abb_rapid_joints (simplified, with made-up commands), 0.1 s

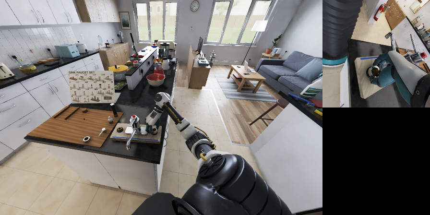R joints 25 37 93 78 -111 -73, 433 -338 59, 0 0 -100, -3 100 0, 34, tips 15 21 125, 24 70 126, 6 70 125, -10 40 66, -22 39 59. Torso joints 419. Base. Head -42 38. Camera 58 -63 624, 58 -52 -63, -67 -74 0
MoveAbsJ [25.2,37.1,92.7,77.6,-111.2,-72.9], v10, fine, tool0;
g_MoveTo 34.1;
Set_thumb [14.9,20.8,124.7];
Set_index [24.0,69.7,125.6];
Set_middle [6.0,70.2,125.2];
Set_ring [-10.0,40.1,65.7];
Set_little [-21.5,38.8,59.3];
Set_torso [419.5];
Set_base [0.0,0.0,0.0];
Set_head [-42.0,38.4];

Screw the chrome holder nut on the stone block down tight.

g_MoveTo 17.3;
Set_thumb [15.9,33.7,121.7];
Set_index [23.2,62.3,123.9];
Set_middle [6.0,63.7,123.5];
Set_ring [-10.0,40.1,64.7];
Set_little [-21.5,38.8,58.3];
